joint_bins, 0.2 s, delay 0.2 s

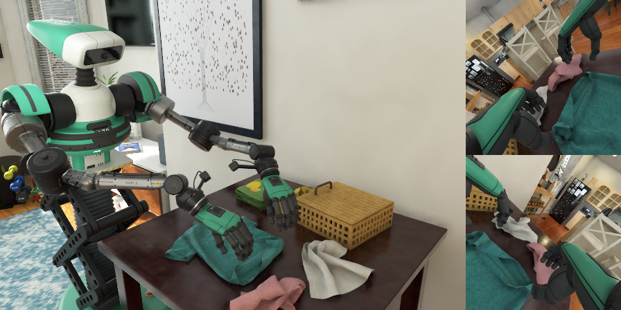R joints 78 13 -72 54 46 -42 32, 735 -16 836, 17 12 -98, 94 27 20, 50, tips 15 15 124, 21 79 125, 4 79 125, -13 80 122, -28 82 109. L joints 63 24 -39 57 58 -49 -19, 730 171 829, 17 -10 -98, -85 49 -20, 50, tips 15 -14 124, 21 -79 125, 4 -80 125, -13 -80 122, -28 -82 109. Torso joints 209. Camera 1264 -603 1352, -63 71 -32, 75 66 -3

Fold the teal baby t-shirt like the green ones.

127 146 130 158 129 114 131 133 128 128 128 128 128 128 128 128 128 128 128 128 128 128 128 123 141 130 151 124 117 143 134 128 128 128 128 128 128 128 128 128 128 128 128 128 128 128 128
